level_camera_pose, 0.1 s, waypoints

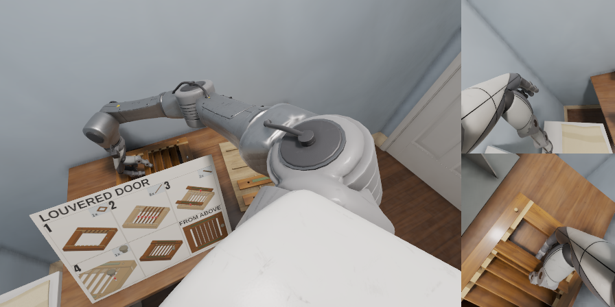R -330 656 468, 65 72 24, -68 69 -24, 18, tips 15 26 134, 17 71 135, 7 49 68, -11 46 61. L -604 113 -14, 0 100 0, 81 0 -59, 104, tips 9 10 133, 25 -112 135, 6 -113 135, -11 -113 131. Base. Head -54 50. Camera 691, 0 77 64, 100 0 0
R418664367565572524432569476018t500500500i500500500m500500500r500500500 L349528247500600500581500441104t500500500i500500500m500500500r500500500 B500500500 E500500

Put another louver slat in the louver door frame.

R417665367564573524431568476003t501506499i501495499m500499501r500499500 E501500
